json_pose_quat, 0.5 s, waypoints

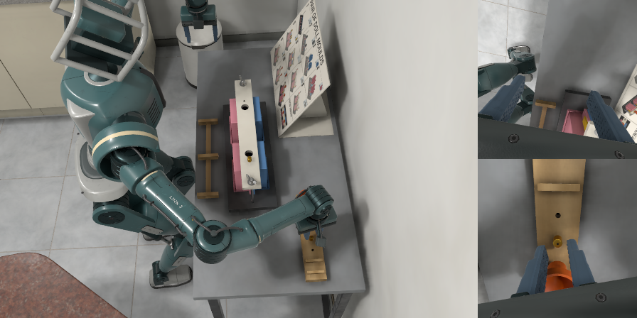R 499 -428 61, 0 0 -100, -100 -5 0, 26. L 330 277 241, 0 0 -100, 97 -23 0, 80. Base. Camera 215 -969 1378, 9 54 -84, 97 -24 -5
{"right": {"position": [0.499, -0.428, 0.061], "rotation": [0.000, 0.724, -0.689, -0.001], "gripper": 0.026}, "left": {"position": [0.330, 0.277, 0.241], "rotation": [0.000, 0.783, 0.622, 0.000], "gripper": 0.080}, "base": [0.000, 0.000, 0.000]}

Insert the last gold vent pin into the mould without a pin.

{"right": {"position": [0.499, -0.428, 0.036], "rotation": [0.000, 0.724, -0.689, 0.000]}}
